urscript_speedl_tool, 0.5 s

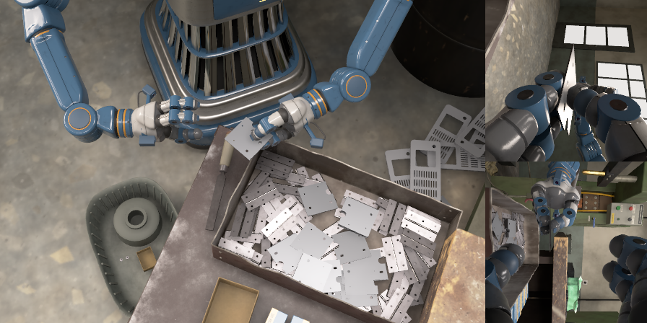R -101 1186 605, 100 -3 -1, -3 -100 0, 75, tips 0 -50 116, 15 48 118, -15 48 118. L 42 1213 592, -87 11 -49, -5 -99 -13, 0, tips 0 11 115, 15 -7 119, -15 -8 120. Camera 1409, 0 92 40, 100 0 0

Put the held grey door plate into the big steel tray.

speedl(in_tool([-0.001, 0.029, -0.119, 0.00, 0.00, 0.00]), a=5) # right
rq_move(0) # right
set_thumb([0.000, -0.025, -0.001]) # right
set_index([0.000, 0.025, -0.001]) # right
set_middle([0.000, 0.026, -0.001]) # right
speedl(in_tool([0.104, -0.012, -0.032, 0.30, 0.60, -0.15]), a=5) # left
rq_move(255) # left
set_thumb([0.000, 0.000, 0.000]) # left
set_index([0.000, -0.002, -0.001]) # left
set_middle([0.000, 0.002, -0.002]) # left
